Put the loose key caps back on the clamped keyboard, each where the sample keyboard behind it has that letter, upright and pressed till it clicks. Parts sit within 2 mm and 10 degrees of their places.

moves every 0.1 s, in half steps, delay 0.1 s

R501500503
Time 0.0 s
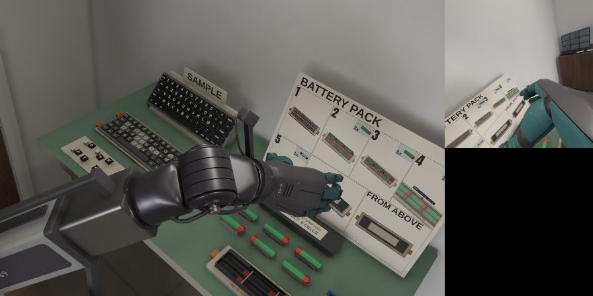C542 R550626384531551580593501463093t515490622i521603619m504605623r487605619l472601598e487618353

R501498503
R501490503e500490500
R501480503e500480500
R501470503e500470500
R501462503e500462500
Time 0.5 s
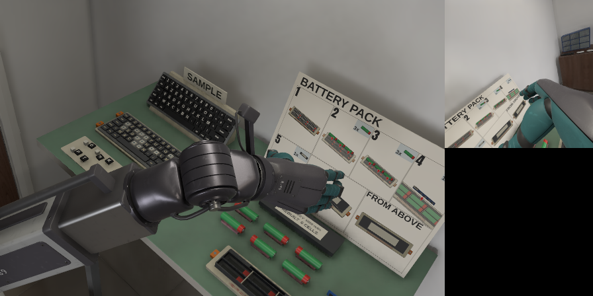C542 R550624384531551580593501463093t515490622i521603619m504605623r487605619l472601598e487615353

R501456503e500456500
R502450501e500450500
R502456501e500454500
R501458503e500458500
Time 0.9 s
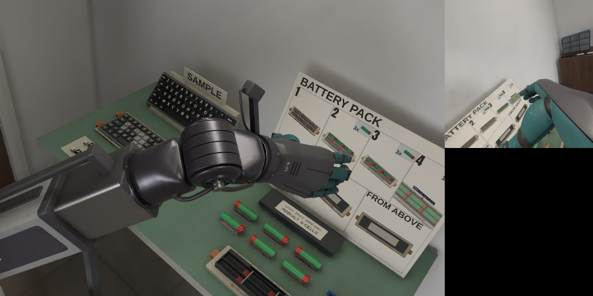C542 R550614384531551580593501463093t515490622i521603619m504605623r487605619l472601598e487605353

R501460503e500458500
R501456503e500456500
R501456503e500456500
R501456503e500456500
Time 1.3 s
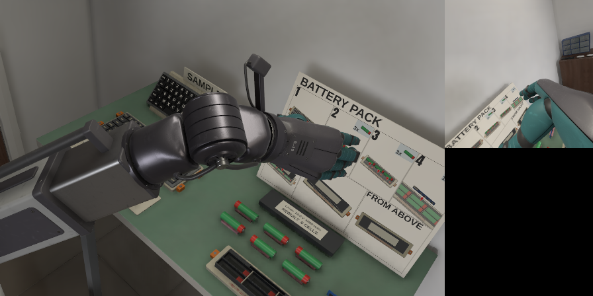C542 R550604384531551580593501463093t515490622i521603619m504605623r487605619l472601598e487596353

R503460503e500458500
R503460503e502460501
R501460503e500458500
R501458503e500458500
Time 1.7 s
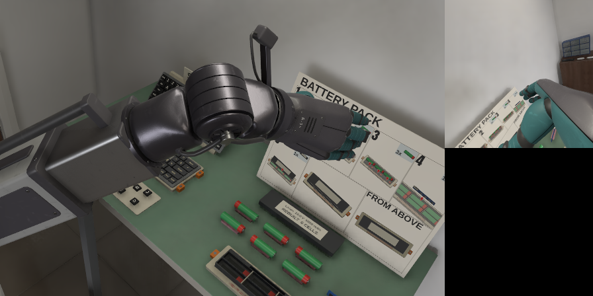C542 R550595384531551580593501463093t515490622i521603619m504605623r487605619l472601598e487586353

R501454503e500454500
R501458503e500456500
R501458503e500458500
R501454503e500454500
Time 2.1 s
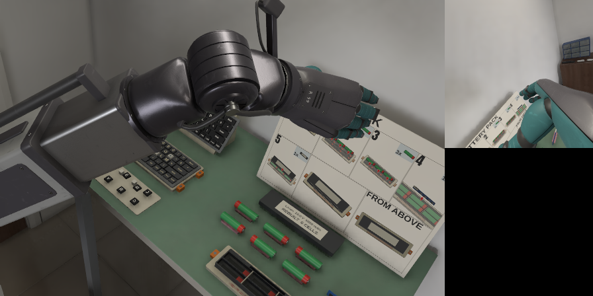C542 R550585384531551580593501463093t515490622i521603619m504605623r487605619l472601598e487577353

R501454503e500454500
R501456503e500456500
R503458503e502458501
R503464503e500462500
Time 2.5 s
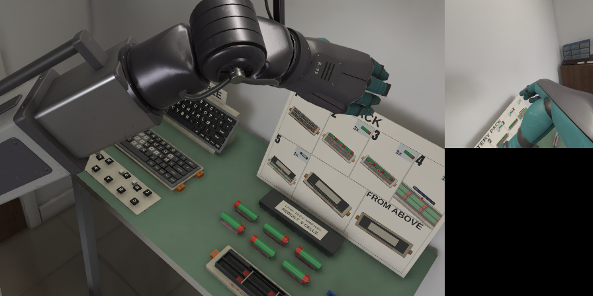C542 R550575384531551580593501463093t515490622i521603619m504605623r487605619l472601598e487567353

R501472503e500470500
R501482503
R501492503e500492500
hold
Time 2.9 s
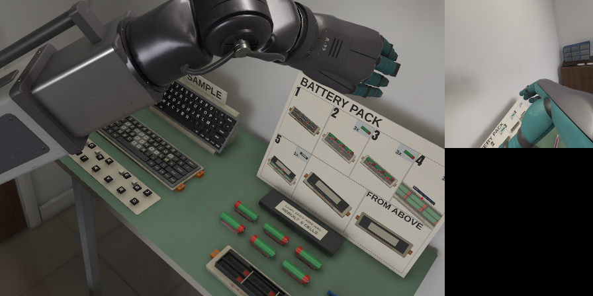C542 R550569384531551580593501463093t515490622i521603619m504605623r487605619l472601598e487560353

hold
hold
B498500500
B489500500
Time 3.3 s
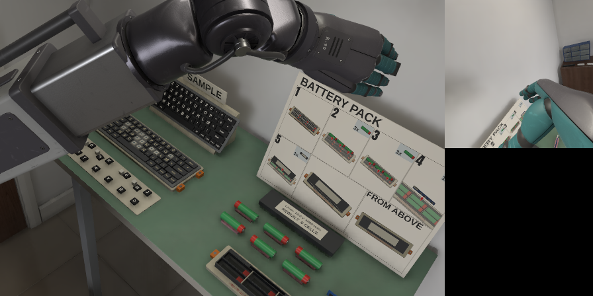C542 R550568384531551580593501463093t515490622i521603619m504605623r487605619l472601598e487560353

B476500500
B463500500
B452500500
B445500500
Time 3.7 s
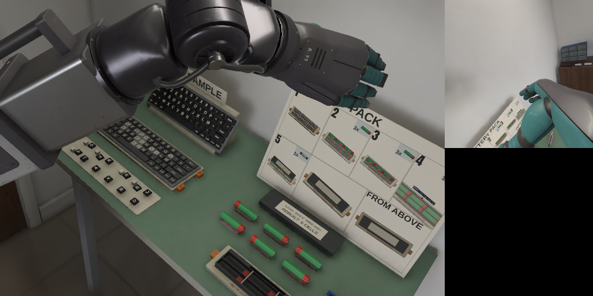C542 R542569375531552580593501463093t515490622i521603619m504605623r487605619l472601598e480560346

B441500500
B442500500
B447500500
B455500500
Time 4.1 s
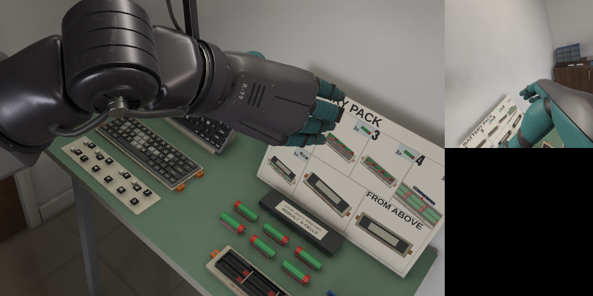C542 R525568355531551580593501463093t515490622i521603619m504605623r487605619l472601598e464560327

B466500500
B480500500
hold
hold
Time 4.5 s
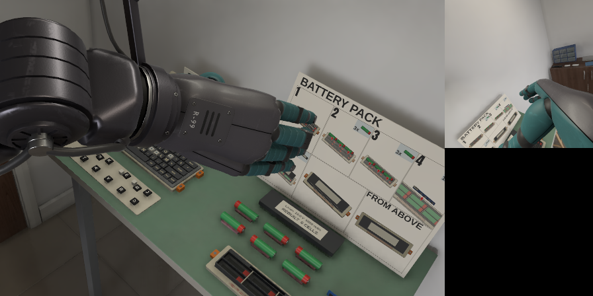C542 R517568345531551580593501463093t515490622i521603619m504605623r487605619l472601598e455560316

hold
hold
hold
hold
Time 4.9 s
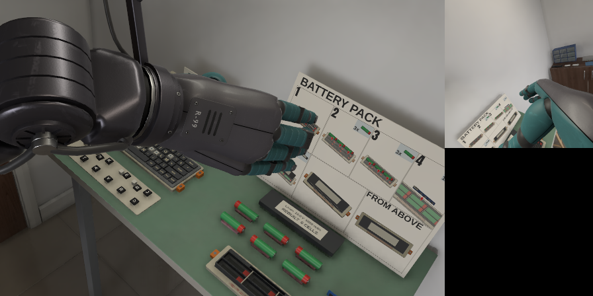C542 R517568346531551580593501463093t515490622i521603619m504605623r487605619l472601598e454560315

hold
hold
Ri498500500m500490501r500496501
Ri497500500m500468497r500473503l501488505
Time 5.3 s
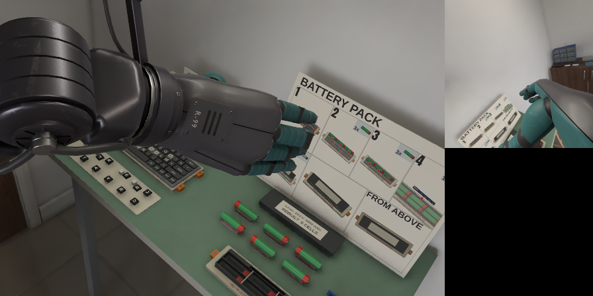C542 R517568346531551580593501463093t515490622i521603619m504605623r487605620l472601598e454560315

Ri495500500m501444480r501446490l504462505
Rm502449469r503439468l508441489
Rm501468473r504456458l508448470
Rr502481473
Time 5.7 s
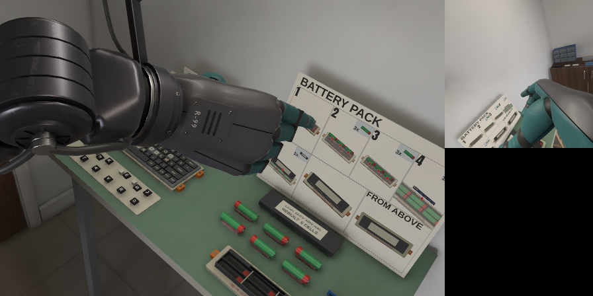C542 R517568346531551580593501463070t515490622i516603619m505545600r489542602l476551598e454560315

Rm501495492r501495490l503491484
Rm501497494r500499497
R497504509499500497500t500503500i500498501r500499494l502498495
R486510529494496492500t500506500i499495502r500499495
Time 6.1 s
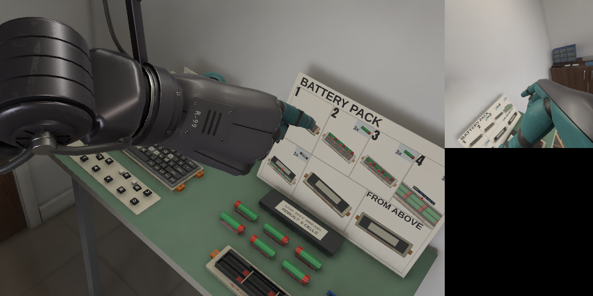C542 R517568346531551580593501463065t515490622i516603619m506537588r491532582l481533575e454560315

R472518550490494486500t500509500i499492502
R459526568485492482500t500510500i500490503l501500499
R451532580483488477500t500510498i500490499
R449536586483486477500t500511490i500491494
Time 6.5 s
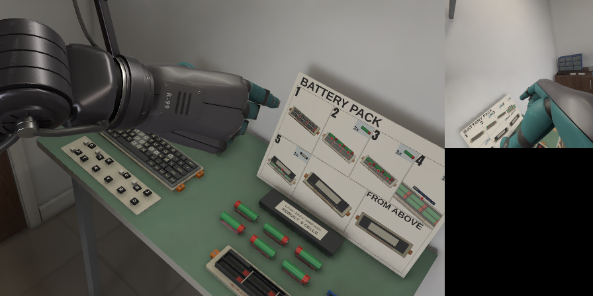C542 R510573357534555577594486469049t515501622i515593621m506537587r491531579l482532571e447565323

R458536589482484479500t500511487i500491489
R478532594484484480500t501509488i501491486
R491530599483484481500t501509492i501491490
R495532598483484483500t501509494i501491494
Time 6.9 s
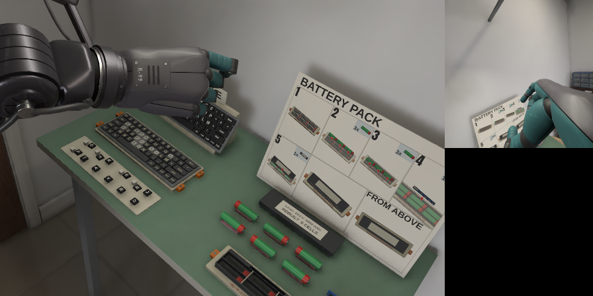C542 R502580377535559573593467483029t516515609i516580609m506537587r491531579l482532571e439575336

R493534597483484483500t501510496i501490498
R490538596483484483500t501510498i501491499
R488542593484484484500t501505500i501495500
R487548591484486484500t500502500i500495500
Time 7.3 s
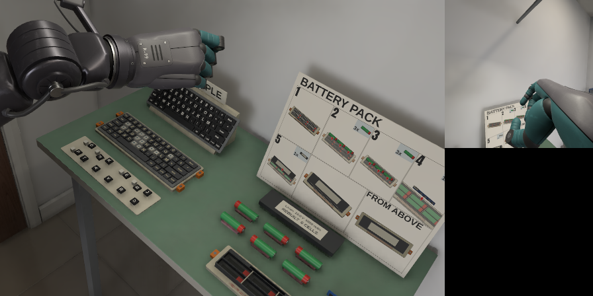C542 R499589398534564569589453499011t517527604i517569605m506537587r491531579l482532571e438582351

R484552588484486484500i500496500
R480558586484486484500t500501500
R480560582484486486500t500503500
R479564577482486485500t500501499i500497499m500500499r500500499
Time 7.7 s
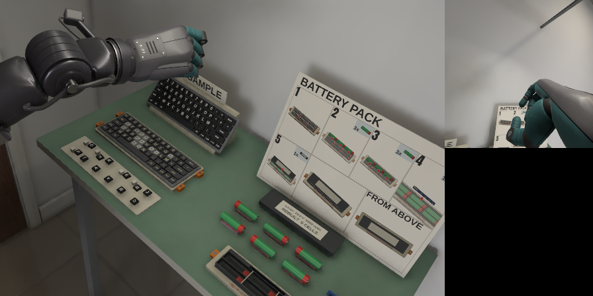C542 R494601417536568564581443514008t517528604i518565605m507537587r491531579l482532571e436592364

R476568574482486485500t500500499i500500499
R476572570484486486500i500500499
R473576565484486486500t500502500i500501500
R473580560481488487500t500502501
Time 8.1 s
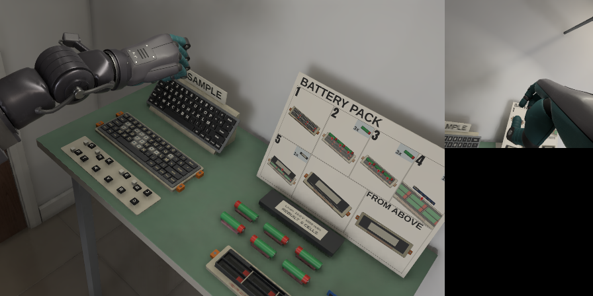C542 R488616433538572559572437530006t517529603i518564604m507537586r491531578l482532570e433603376

R473580554481488487500
R472584550482488485500
R470588544479488486500
R467588535475488493500
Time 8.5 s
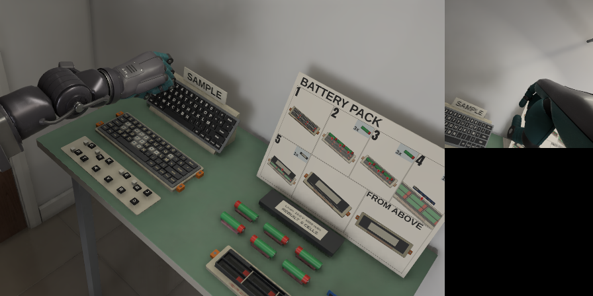C542 R481635444542575552561435545005t517531604i518564605m507537586r491531578l482532570e429616385

R462590523473488503500
R460588511473490516500
R459588503473494522500
R457586496474496525500
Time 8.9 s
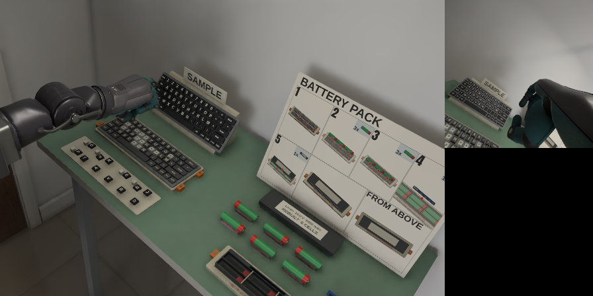C542 R472655448535585539559448562005t517531604i518564605m507537586r491531578l482532570e425626390

R458588487474498527500
R460586482472498526500
R460584475470498525500
R463582472469500527500
